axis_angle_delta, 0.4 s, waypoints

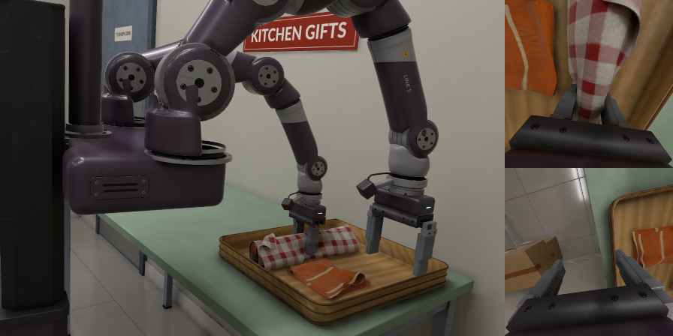R 441 -277 162, 0 0 -100, -10 99 0, 94. L 524 97 31, 1 -1 -100, -9 100 -1, 44. Base. Camera -169 -780 444, 49 85 -18, 87 -49 8

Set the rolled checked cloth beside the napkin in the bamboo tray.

right position: 0.0 0.0 0.0
left position: -0.2 1.4 -0.7; rotation: 0.99 -0.04 0.13 0.5; gripper: 3.4
